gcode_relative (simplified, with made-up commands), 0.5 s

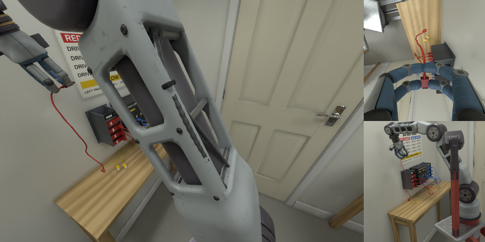R 819 158 1294, 9 -33 -94, 96 27 0, 0, tips 19 -7 131, 18 5 131, -18 14 130, -18 -13 130. Base. Camera 277 132 1414, 65 -56 -51, -65 -76 0

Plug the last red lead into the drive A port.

G91 G1 X8.1 Y3.1 Z-1.1 A0.0 B0.4 C-1.3 S0.0
M100 (index) 0.0 -1.0 -1.3
